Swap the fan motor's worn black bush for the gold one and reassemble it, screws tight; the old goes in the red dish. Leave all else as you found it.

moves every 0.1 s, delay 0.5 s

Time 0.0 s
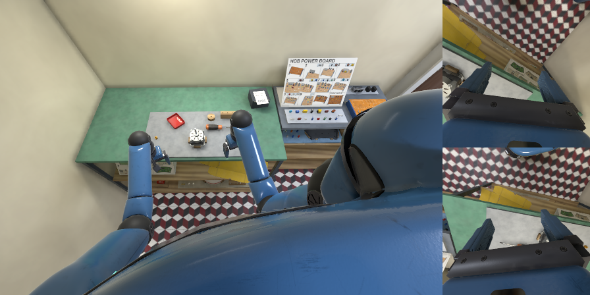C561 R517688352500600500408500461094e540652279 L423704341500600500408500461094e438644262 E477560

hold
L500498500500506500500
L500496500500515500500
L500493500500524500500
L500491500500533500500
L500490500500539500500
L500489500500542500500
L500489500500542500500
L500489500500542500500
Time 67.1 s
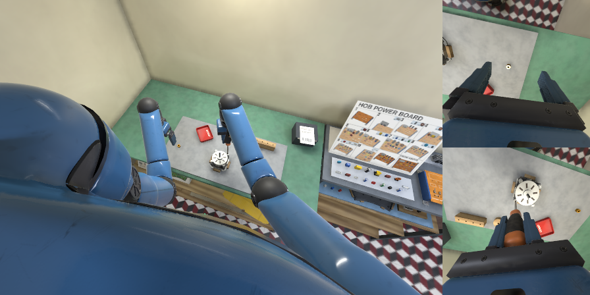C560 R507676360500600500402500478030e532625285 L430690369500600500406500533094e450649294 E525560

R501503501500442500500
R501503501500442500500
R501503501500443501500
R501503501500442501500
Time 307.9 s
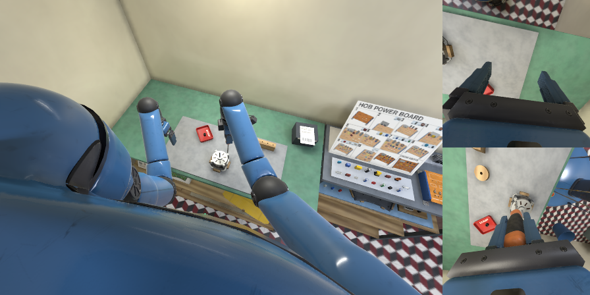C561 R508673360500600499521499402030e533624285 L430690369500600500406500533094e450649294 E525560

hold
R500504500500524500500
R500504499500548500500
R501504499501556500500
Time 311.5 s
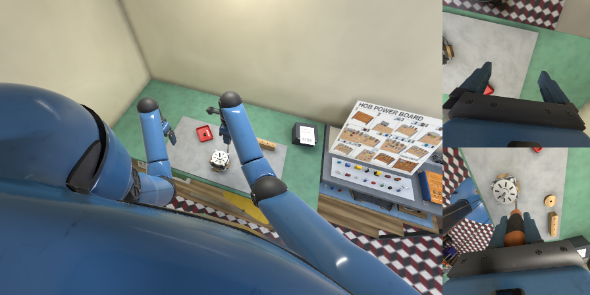C561 R507674360500600500532500595030e532624285 L430690369500600500406500533094e450649294 E525560

R500499499500444500500
R500500499500443500500
R501500499500443500500
R501499499500443500500
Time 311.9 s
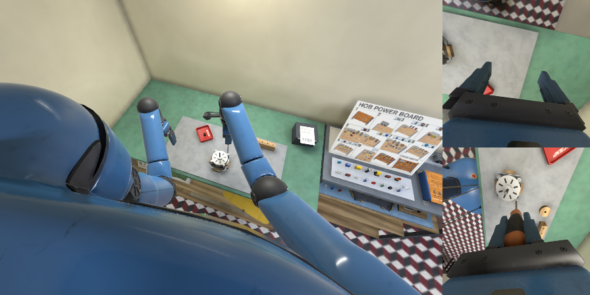C561 R507674360500600500493500600030e533624285 L430690369500600500406500533094e450649294 E525560

R501499499499443500500
R501500500499443500500
R500500500500443500500
R500499500500444500500
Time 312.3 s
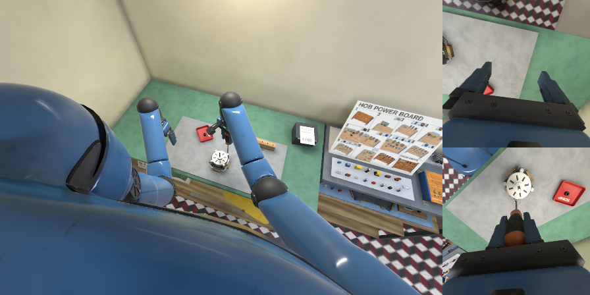C561 R507674360500600500420500560030e533625285 L430690369500600500406500533094e450649294 E525560

R500499500500443500500
R501499500500443500500
R501499500500443500500
R500500501500443500500
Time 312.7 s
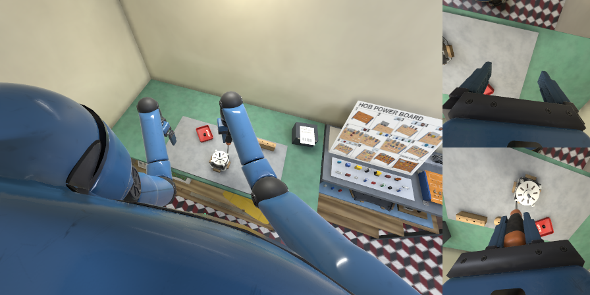C561 R508674360500600500403500477030e533625285 L430690369500600500406500533094e450649294 E525560

R500500501500443500500
R500499500500443500500
R500500500500448500500
R500504500500468500500
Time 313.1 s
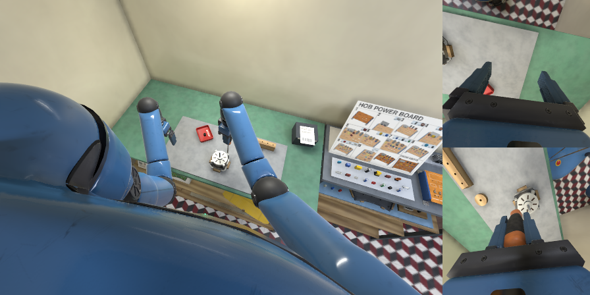C561 R508674360500600500455500411030e533625285 L430690369500600500406500533094e450649294 E525560

R500507500500489500500
R500506500
hold
hold
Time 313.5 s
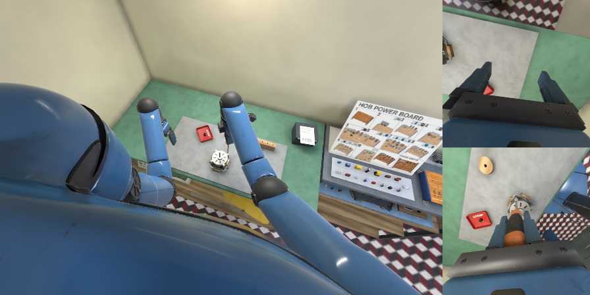C561 R508674360500600500540500408030e533624285 L430690369500600500406500533094e450649294 E525560

hold
R500503500500524500500
R500504499500549500500
R500504499501557500500
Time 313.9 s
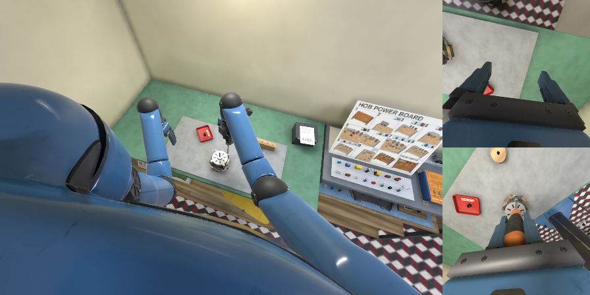C561 R508676361500600500564500423030e533624285 L430690369500600500406500533094e450649294 E525560

R500503499501557500500
R500503499500558500500
R500504500500558501500
R500504499500558500500
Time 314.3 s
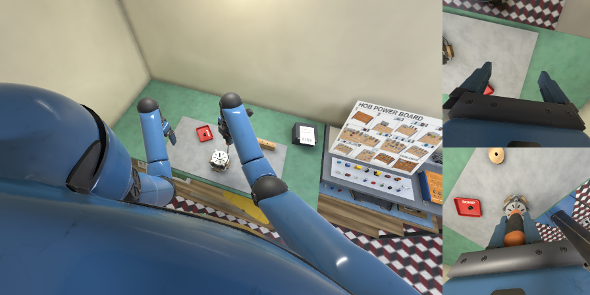C561 R508676361500600500552500415030e533624286 L430690369500600500406500533094e450649294 E525560

R500504499501558500500
R499504499501558500500
R499504500500558500500
R500504500500558500500
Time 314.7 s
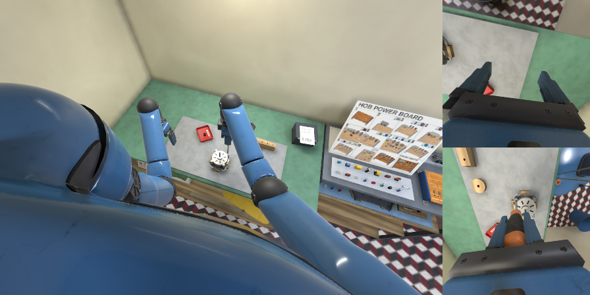C560 R508676360500600500469500405030e533624285 L430690369500600500406500533094e450649294 E525560

R500504500501558501500
R500504500501558500500
R499504500500558500500
R500504501500558500500
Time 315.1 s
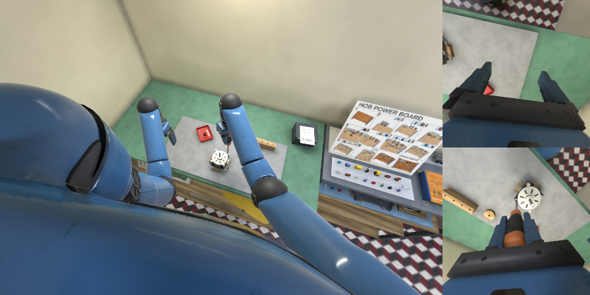C561 R508676360500600500408500462030e533625285 L430690369500600500406500533094e450649294 E525560

R500504500501558500500
R500504500501559500500
R500504501501558500500
R500504501500558500500
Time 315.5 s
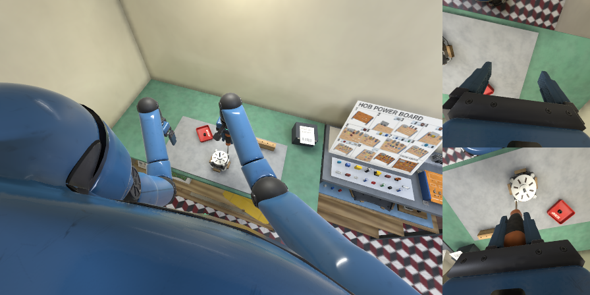C561 R508676360500600500411500546030e532625285 L430690369500600500406500533094e450649294 E525560

R501504501501558500500
R501504500501558500500
R501503500501554500500
R501499500500534500500
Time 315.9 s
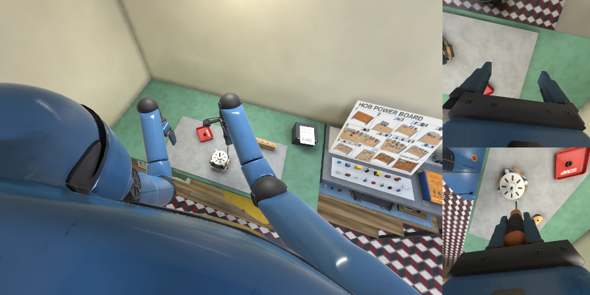C561 R507676360501600500479500598030e532624285 L430690369500600500406500533094e450649294 E525560

R500495500500509500500
R500494500500479500500
R500497499500454500500
R500499499500445500500
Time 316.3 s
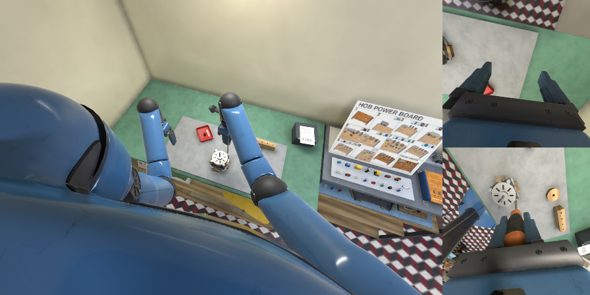C561 R507676361500600500561500579030e532624286 L430690369500600500406500533094e450649294 E525560

R499499499500444500500
R499499499500443500500
R500500499499443500500
R501500499499443500500
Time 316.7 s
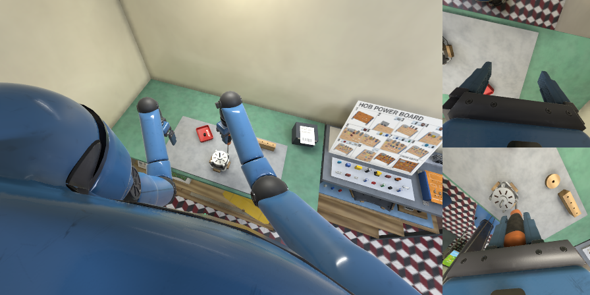C561 R508675360500600500572500569030e532624285 L430690369500600500406500533094e450649294 E525560

R501499499499443501500
R500499499500444500500
R500499499500444500500
R501500499500443500500
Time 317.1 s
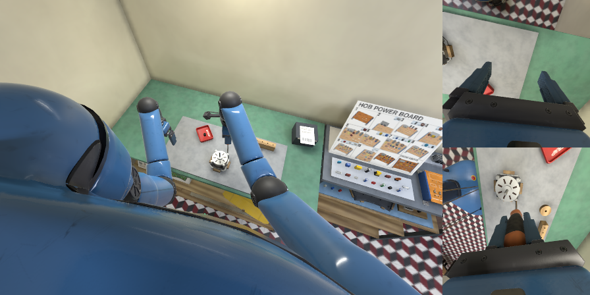C561 R507674360500600501495499600030e532624285 L430690369500600500406500533094e450649294 E525560

R501500500500443500500
R501500500499443500500
R501499500499443500500
R500499500500443500500
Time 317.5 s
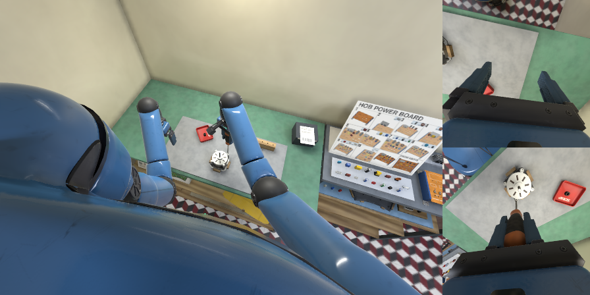C561 R508674360500600500420500560030e533625285 L430690369500600500406500533094e450649294 E525560

R500499500500443500500
R500499500500443500500
R501499500500446500500
R501500500500459500500
